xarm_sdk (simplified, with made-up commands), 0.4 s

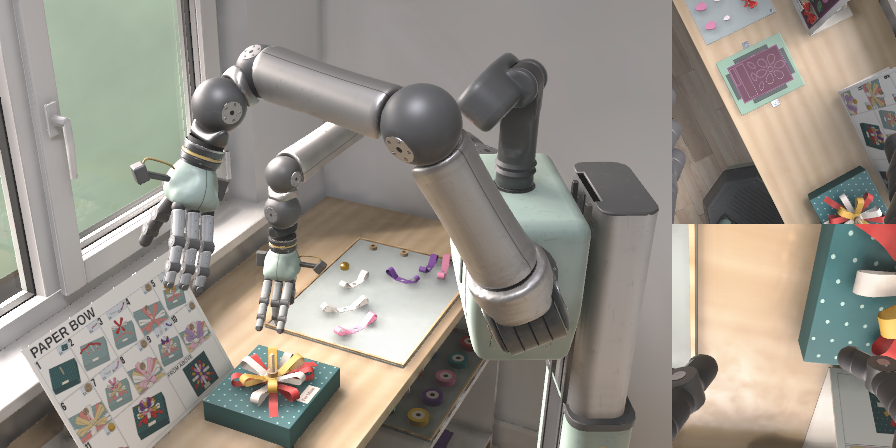R 461 -323 134, 2 6 -100, 23 97 6, 77, tips 0 -53 145, 23 102 129, 0 42 146, -23 100 131. L 589 196 551, 37 23 -90, 52 -85 0, 126, tips 0 76 145, 23 -74 147, 0 -74 147, -23 -74 147. Base. Camera 339 1317 1167, 0 -89 -45, -100 0 -1
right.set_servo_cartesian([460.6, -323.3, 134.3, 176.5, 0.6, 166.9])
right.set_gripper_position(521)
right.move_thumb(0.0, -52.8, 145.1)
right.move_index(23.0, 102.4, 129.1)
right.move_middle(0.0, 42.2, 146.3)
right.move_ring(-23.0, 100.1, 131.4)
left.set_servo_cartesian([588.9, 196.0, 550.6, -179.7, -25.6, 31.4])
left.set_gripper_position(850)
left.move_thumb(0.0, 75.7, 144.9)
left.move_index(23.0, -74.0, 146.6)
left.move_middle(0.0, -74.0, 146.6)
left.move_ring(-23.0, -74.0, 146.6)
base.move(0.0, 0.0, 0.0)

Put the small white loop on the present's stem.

right.set_servo_cartesian([427.5, -394.3, 120.8, 176.3, 0.6, 176.4])
right.set_gripper_position(348)
right.move_thumb(0.0, -39.3, 145.2)
right.move_index(23.0, 101.9, 129.6)
right.move_middle(0.0, 30.2, 146.4)
right.move_ring(-23.0, 103.5, 128.2)
left.set_servo_cartesian([589.0, 196.1, 550.6, -179.7, -25.6, 31.4])
base.move(-0.1, 0.0, 0.0)
